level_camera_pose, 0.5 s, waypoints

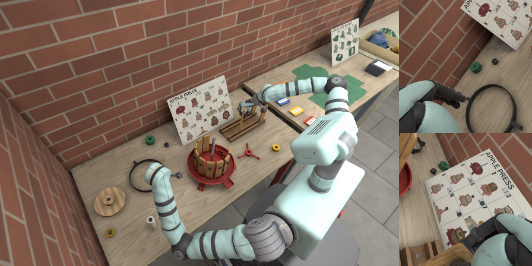R 275 887 897, -1 100 1, -94 -1 35, 7, tips 13 28 104, 18 47 106, 3 48 106. L -151 849 468, 0 100 0, 44 0 -90, 81, tips 13 10 103, 18 -89 104, 3 -90 105. Base. Camera 1092, 2 76 65, 100 -3 0
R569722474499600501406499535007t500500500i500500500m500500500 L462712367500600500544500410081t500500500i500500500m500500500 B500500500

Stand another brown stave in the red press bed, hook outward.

R548716431499600500403498476000t501511497i499493497m500496498 L462712367500600500543500410081
